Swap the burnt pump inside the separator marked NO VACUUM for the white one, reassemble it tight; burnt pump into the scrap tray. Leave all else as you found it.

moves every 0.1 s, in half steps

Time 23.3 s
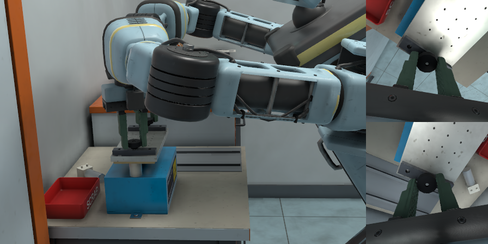C516 R475587551500600500423500436029e509534620 L472590508499600500591501541028e499541436

R500498498502380500500 L500498500500380498500
R500498500502382500500 L500498500502380498500e504488498
R500498500502382500500 L500498500502380498500
R500498500502392500500e495508494 L498498500502394500500
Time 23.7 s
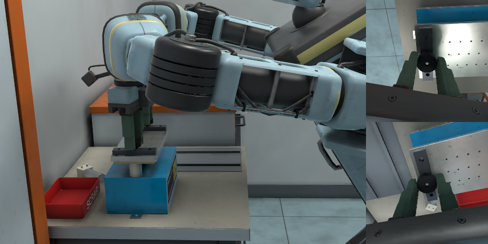C516 R475587551500600500501500400029e508539620 L472590508500600500524500597028e499538437

R498498500502410500510 L498498500500412500510
R498498500502460500508 L498498500500460500509
R500500500502526500500 L500498500502524500500e502496498
R500502500500576500500 L500498500502576500500
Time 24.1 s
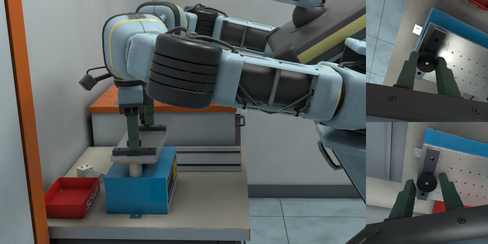C516 R475587551500600500529500404037e508539620 L472590508500600500496500600029e499537437

R502502500500602500500 L500498500500604502500
R502502500500614500500e504482498 L500502498500616502500e498514498
R500500498498618500500 L500502498500618502500
R500498500498620500500 L500500500500620500500
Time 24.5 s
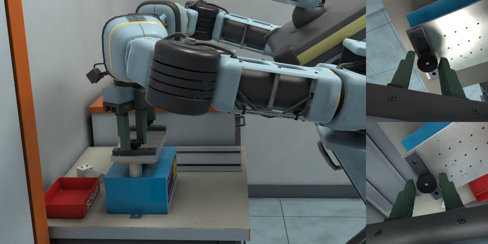C516 R475587550500600500450500413037e509536620 L471590508500600500571500570037e499540436

R500500500498620500500e506480499 L500500500500620500500e496510502
R500500500500620500500 L500500500500618502500
R500500500500618500500 L500500500500618502500
R500500500498618500500e506480497 L500502500500620500500e498510502
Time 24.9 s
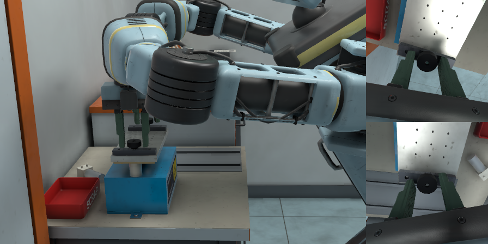C516 R475587550500600500401500486037e510532619 L472590508500600500599500488037e498543436

R500500500498620500500 L500500500500620500500
R500498500500618500500 L500498500500618502500
R500500500500614500500 L500500500500614502500e498510500
R500500500500614500500 L500502500500612500500
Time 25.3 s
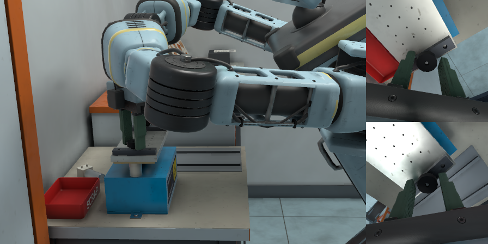C516 R475587550500600500419500559037e511528618 L472590508500600500562500421037e498545437

R500500500500612500500e510474495 L500500502500612500500e500504500
R500500500500606500500 L500502500500606502500
R500500500500590502500 L500500500502592502500
R500500500500550502463 L500500500500552500463
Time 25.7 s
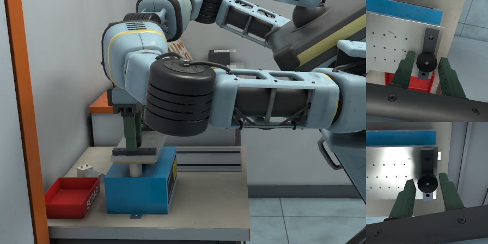C516 R475587550500600500495500600037e513523617 L472590508500600500479500402037e497547437

R500500500500488500500 L500498500500488500500
R500500500500436500500 L500500500500434500500e502488498
R500500498500404500500 L500500500500404500500
R500500498500390498500e495520507 L500500500500392498500
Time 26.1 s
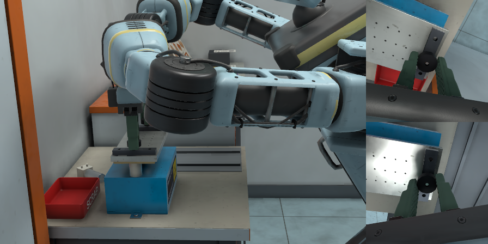C516 R475587550500600500460500592028e512525618 L472590508500600500515500401028e497546437

R500500498500386498500 L500500500500388498500
R500500498500384500500 L500500500500386498500e502484502
R500500498500382500500 L500500500500382498500
R500498498500382500500 L500500500500382498500
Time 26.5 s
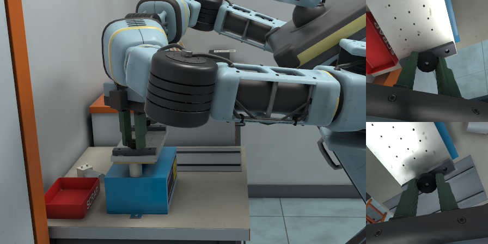C516 R475587550500600500404500529028e511530619 L472590508500600500584500447028e498543436

R500498498500380498500 L500500500500380498500
R500498498500380498500e496516502 L500500500500380498500e502484502
R500498498500382500500 L500498500500382498500
R500498498500380500500 L500498500500380498500
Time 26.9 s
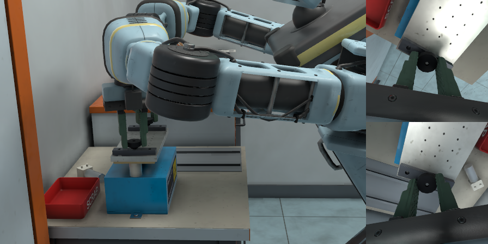C516 R475587551500600500412500453027e510534620 L472590508499600500598501522028e499541436

R500498500500380500500 L500498500500380498500e502488502
R500496500500380500500 L500496500500382498500
R498494500502382500500e496510498 L500494500500382498500e504482502
R498494500502388500500 L498494500502386498500
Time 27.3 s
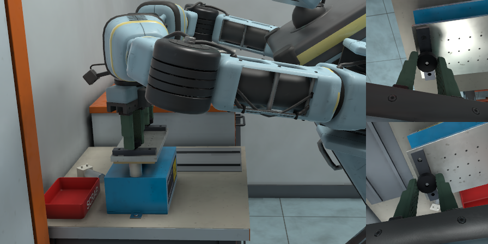C516 R475587551500600500482500402027e509538620 L472590508499600499544501590028e499538437

R498492500502404500500 L498492500502404498500
R498490500500428500500 L500492500502428500500e504486500
R498490498500462502500 L500492500500462500500
L500492500500488500500
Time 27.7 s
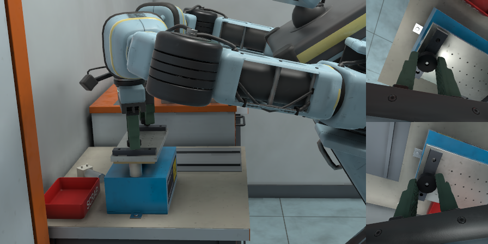C516 R475587551501600500545500411027e508540620 L472590508500600500480500598028e500536437

R498490500500498502500
hold
hold
R502500500500500500500 L502500500
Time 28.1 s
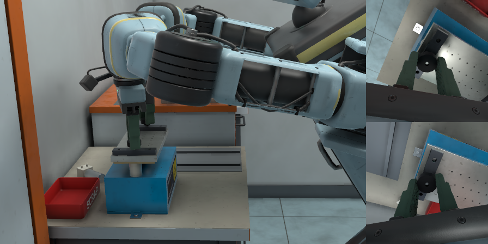C516 R475587551501600500546500411027e508540620 L472590508501600500480500598028e499536437

hold
hold
hold
R500496500500534502510 L500496500500532500510
R500492500500568502500 L500492500500566500509
